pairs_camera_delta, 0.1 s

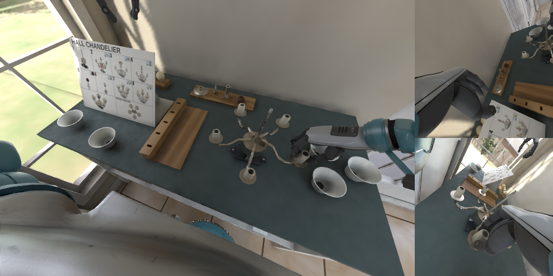R 268 51 389, -3 56 83, -79 -52 33, 17, tips 15 29 124, 21 62 125, 4 59 125. L -223 -328 366, 0 57 82, -83 46 -32, 38, tips 15 -20 124, 21 -74 125, 4 -74 125. Base. Head 20 56. Camera 506, 0 -56 -83

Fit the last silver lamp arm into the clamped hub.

R: position x=-1 y=+5 z=+7 rotation rx=+0.0 ry=-0.1 rz=+0.0 grip=-15 thumb thumb_x=+1 thumb_y=+14 thumb_z=-4 index index_x=-1 index_y=-10 index_z=-3 middle middle_x=+0 middle_y=-3 middle_z=-2 | L: position x=+0 y=+0 z=+0 grip=+1 thumb thumb_x=+0 thumb_y=+0 thumb_z=+0 index index_x=+0 index_y=+0 index_z=+0 middle middle_x=+0 middle_y=+0 middle_z=+0 | base forward=+0 left=+0 turn_left=+0.0
